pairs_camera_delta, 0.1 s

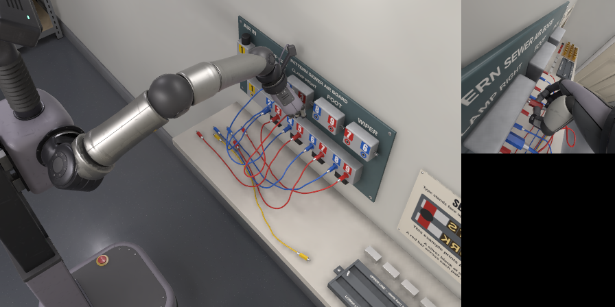R 176 -117 1390, 23 22 95, 54 78 -31, 0, tips 11 31 89, 16 46 91, 6 38 52, -9 37 47. Base. Camera 1269, -4 -63 -77

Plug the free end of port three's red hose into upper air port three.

position x=+2 y=-7 z=+2 rotation rx=+0.3 ry=-0.1 rz=-0.6 thumb thumb_x=+7 thumb_y=+18 thumb_z=-11 index index_x=+4 index_y=-20 index_z=-15 middle middle_x=+0 middle_y=+0 middle_z=+0 ring ring_x=+0 ring_y=+0 ring_z=+0 | base forward=+0 left=+0 turn_left=+0.0
